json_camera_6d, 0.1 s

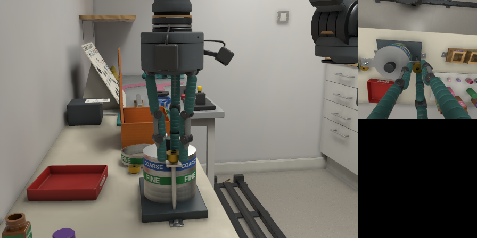R -9 55 650, 1 97 22, 80 13 -58, 26. Camera 325, -1 -97 -23
{"arm": {"position": [-0.009, 0.055, 0.650], "rotation": [0.597, -0.183, 0.781, 0.802, 0.128, -0.583], "gripper": 0.026}}

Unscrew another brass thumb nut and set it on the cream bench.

{"arm": {"position": [-0.008, 0.055, 0.649], "rotation": [0.125, -0.219, 0.968, 0.992, 0.024, -0.122], "gripper": 0.021}}
